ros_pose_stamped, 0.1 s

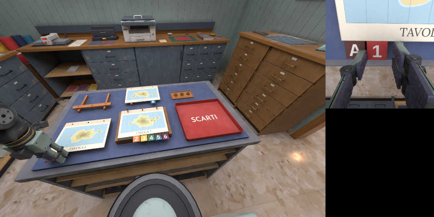R 477 390 897, 0 0 -100, -1 -100 0, 38. Base. Camera 236 -13 1350, 70 -11 -71, -16 -99 0
pose: {position: {x: 0.4765, y: 0.3903, z: 0.8973}, orientation: {x: 1.000, y: -0.004, z: -0.001, w: 0.001}}
gripper: {position: 0.0384}
base: {forward: 0.0000, left: 0.0000, turn_left: 0.000}

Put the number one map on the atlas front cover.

pose: {position: {x: 0.4767, y: 0.3912, z: 0.9023}, orientation: {x: 1.000, y: -0.004, z: -0.002, w: 0.005}}
gripper: {position: 0.0443}
